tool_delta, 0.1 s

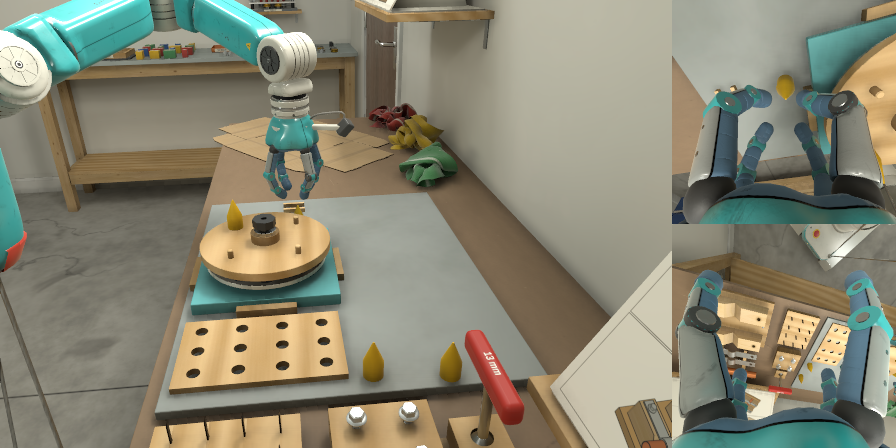R -270 104 202, 0 100 0, 40 0 92, 126, tips 0 -73 123, 72 0 123, 0 72 123, -72 0 123. L -76 335 811, 0 100 0, 60 0 -80, 36, tips 0 24 123, 24 0 123, 0 -25 123, -25 0 123. Base. Camera 425, -1 45 89, 100 2 0

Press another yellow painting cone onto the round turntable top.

R500500500 L501500508500500500499t500499499i500500500m500500499r500500500 B500500500
